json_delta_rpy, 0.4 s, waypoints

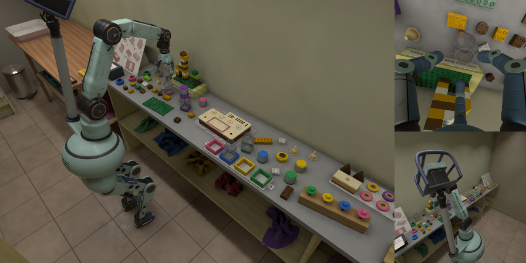R 474 58 150, 0 -1 -100, 18 98 -1, 61, tips 0 -38 146, 34 20 146, -34 19 146. Base. Camera -312 -1220 1001, 45 59 -67, 76 -64 -5

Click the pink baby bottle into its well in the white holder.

{"arm": {"position": {"x": -0.2, "y": 10.3, "z": -14.2}, "rotation": {"roll": 0.6, "pitch": 0.0, "yaw": 0.1}, "thumb": {"thumb_x": 0.0, "thumb_y": -0.9, "thumb_z": -0.1}, "index": {"index_x": 0.3, "index_y": 0.2, "index_z": -0.1}, "middle": {"middle_x": -0.6, "middle_y": 0.4, "middle_z": -0.1}}, "base": {"forward": 0.0, "left": -0.2, "turn_left": 0.0}}
